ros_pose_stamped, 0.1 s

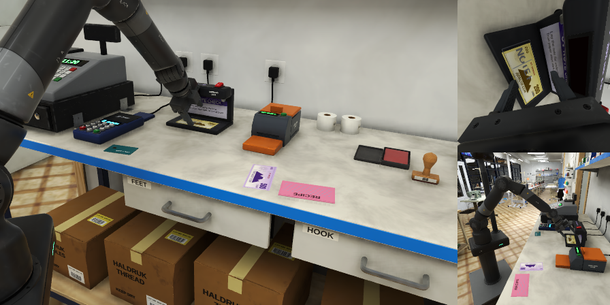R 570 565 53, 46 46 -76, 55 53 65, 69. Camera 268 -600 423, 32 86 -39, 94 -33 3
pose: {position: {x: 0.5700, y: 0.5654, z: 0.0532}, orientation: {x: 0.364, y: 0.865, z: 0.319, w: 0.129}}
gripper: {position: 0.0688}

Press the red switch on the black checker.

pose: {position: {x: 0.5613, y: 0.5561, z: 0.0591}, orientation: {x: 0.366, y: 0.870, z: 0.307, w: 0.125}}
gripper: {position: 0.0288}
